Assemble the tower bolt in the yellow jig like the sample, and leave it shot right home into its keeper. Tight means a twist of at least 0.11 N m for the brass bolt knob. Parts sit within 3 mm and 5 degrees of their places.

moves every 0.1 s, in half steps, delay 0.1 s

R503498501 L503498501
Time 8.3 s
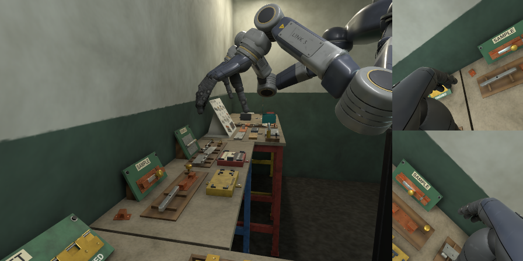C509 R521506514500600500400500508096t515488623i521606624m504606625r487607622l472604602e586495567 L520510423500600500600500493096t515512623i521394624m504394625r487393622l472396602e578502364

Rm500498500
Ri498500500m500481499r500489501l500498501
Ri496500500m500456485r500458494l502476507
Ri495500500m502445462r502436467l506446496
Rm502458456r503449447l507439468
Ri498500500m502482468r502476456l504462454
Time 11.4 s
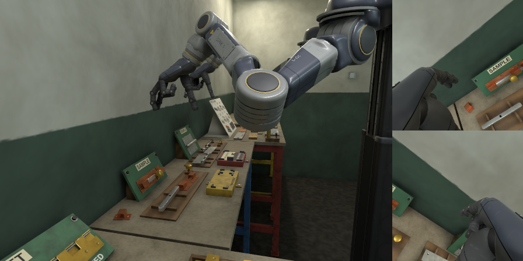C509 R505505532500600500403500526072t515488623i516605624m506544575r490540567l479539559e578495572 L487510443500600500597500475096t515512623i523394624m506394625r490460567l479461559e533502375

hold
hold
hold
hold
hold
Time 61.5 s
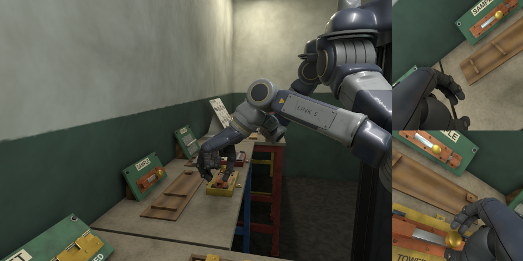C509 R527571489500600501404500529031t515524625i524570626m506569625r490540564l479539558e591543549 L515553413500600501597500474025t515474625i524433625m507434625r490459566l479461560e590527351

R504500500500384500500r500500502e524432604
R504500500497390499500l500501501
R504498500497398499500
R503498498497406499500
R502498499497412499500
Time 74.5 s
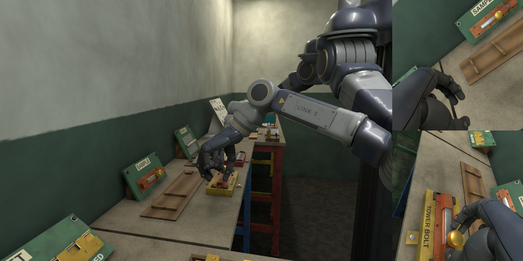C509 R528571489501600501446501416031t515524625i524569625m506569625r490540566l478539559e584512574 L515553414500600501597500474025t515474625i524433625m507434625r490459566l479461560e590527351

R502496499497418499500
R503498498497414499500
R503498498500400500500
R503498498500388500500e418488437
R502498499498384501500
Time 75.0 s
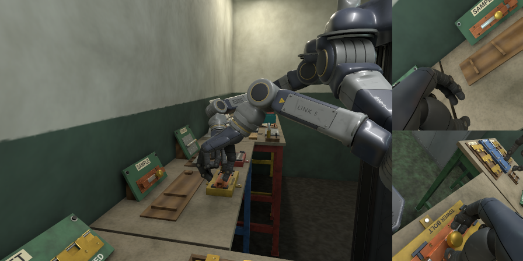C509 R528571489500600501529501404031t515524625i524569625m506569625r490540566l478539559e569510563 L515553414500600500597500474025t515474625i524433625m507434625r490459566l479461560e590527351

R503498501498384501500e419474418
R504500502500384500500
R504500502501384502500e435468410
R504500502501384502500
R502498503500384500500t500506500i500495500m500495500e459468422
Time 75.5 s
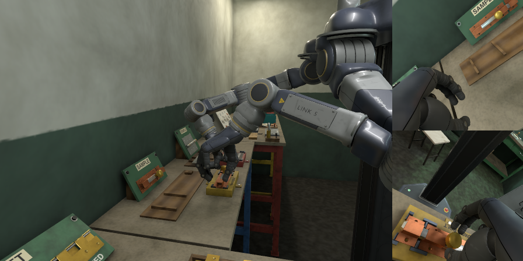C509 R528571488500600500598500482031t515524625i524569625m506569625r490540566l478539559e551503541 L515553414500600501597500474025t515474625i524433625m507434625r490459566l479461560e590527351

R502498503502384499500
R501498502501396502500t500501500i500495500m500495500e477464449
R503500501500438500500i500495500m500495500
R502500503500480500500i500495500m500495500
Ri500495500m500495500
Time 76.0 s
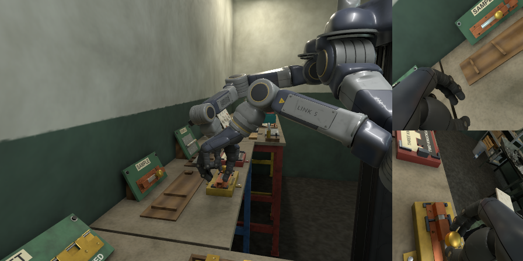C509 R528570489500600500580500560022t515526625i524563626m506563625r490540566l478539559e545496530 L515553413500600501597500474025t515474625i524433625m507434625r490459566l479461560e590527351

Ri500501500m500497500
R503500501500504500500t501511497i499497498m500497498r500500499
R502500499500514500500t502520494i498493497m500493496r500500497l501500498
R503500501500532500500t502524493i498490497m500491495e502504508
R503500501500566500500t502521494i498490497r500500497l501501497
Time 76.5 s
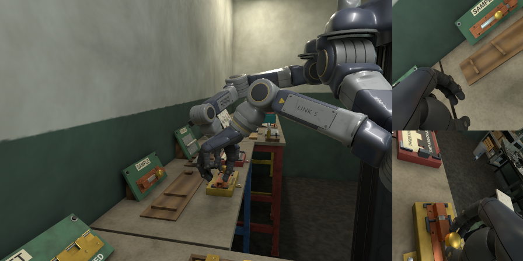C509 R528571489501600500584499554018t515528624i524561625m506561625r490540564l479539558e546497531 L515553413500600501597500474025t515474625i524433625m507434625r490459566l479461560e590527351

R503500501501598502500t502521494i498489497m500490496r500500497e519520547
R503500501498610501500m499489495l501501498
R503500501498612501500t503523493i498489496r500500497l500500498e540526579
R503500501500614500500t503524492i498488496l500500498
R503500501500614500500m500489495r500501497l500500498e561528587
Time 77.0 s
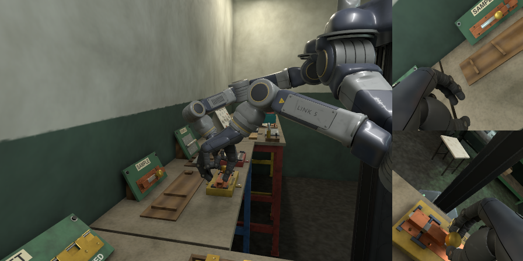C509 R528571488500600500593500464017t514528624i524560625m505560625r490540560l479540555e555504549 L515553414500600501597500474025t515474625i524433625m507434625r490459566l479461560e590527351

R503500501500612500500l500501498
R503500501500612500500e578520581
R501500502501612502500t504524492r500501498l500501498
R501500502501610502500e574502563
R501500502498598501500
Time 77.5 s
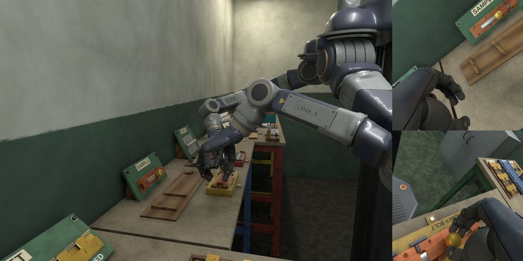C509 R527571488500600501513501401017t514528624i524560625m506561625r490541557l478541552e575508570 L515553414500600501597500474025t515474625i524433625m507434625r490459566l479461560e590527351

R504500502500586500500r500502499e550502533
R504502502503580501500e552540513
R503502501501580502500e549558501
R504500502501580502500
R504502502503584501500
